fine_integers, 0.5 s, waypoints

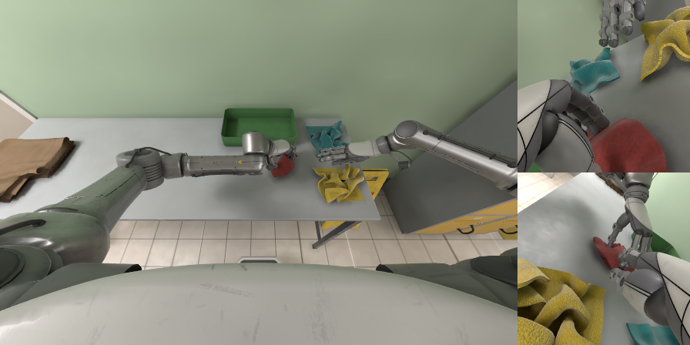R 526 -350 864, 1 12 -99, 21 97 12, 39, tips 30 105 101, 29 155 105, 5 166 110, -19 157 106. L 583 -113 829, 9 -14 -99, -52 84 -17, 65, tips 12 -10 134, 25 -91 135, 7 -92 135, -12 -92 132. Base. Head 0 57. Camera 125 -2 1454, 54 0 -84, 0 -100 0
52598,-35045,86443,3339,31160,1824,3934,3046,10472,10100,2856,15485,10462,471,16566,11031,-1885,15673,10556,58282,-11293,82939,-8511,29638,-2488,6504,1201,-1024,13355,2474,-9132,13540,661,-9164,13512,-1180,-9248,13166,0,0,0,6,9986

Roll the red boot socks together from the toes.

52612,-35059,86444,3339,31161,1827,3890,3021,10383,10178,2854,15486,10461,452,16510,11081,-1885,15675,10567,58325,-11363,82370,-8572,29809,-2070,4738,1342,-1770,13441,2472,-8132,13542,657,-8161,13518,-1175,-8266,13168,1,0,-1,23,9985
